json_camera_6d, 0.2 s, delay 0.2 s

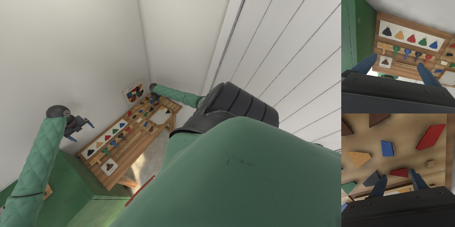R -153 -109 1207, -1 60 80, 65 -60 46, 62. L -563 127 738, -1 61 80, 57 -65 50, 110. Base. Camera 930, 0 -60 -80
{"right": {"position": [-0.153, -0.109, 1.207], "rotation": [-0.757, -0.525, 0.388, 0.653, -0.601, 0.461], "gripper": 0.062}, "left": {"position": [-0.563, 0.127, 0.738], "rotation": [-0.825, -0.452, 0.339, 0.565, -0.655, 0.502], "gripper": 0.110}, "base": [0.000, 0.000, 0.000]}

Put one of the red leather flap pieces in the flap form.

{"right": {"position": [-0.153, -0.104, 1.215], "rotation": [-0.757, -0.526, 0.388, 0.653, -0.601, 0.461], "gripper": 0.062}, "left": {"position": [-0.563, 0.127, 0.738], "rotation": [-0.825, -0.452, 0.339, 0.565, -0.654, 0.503], "gripper": 0.110}, "base": [0.000, 0.000, 0.000]}
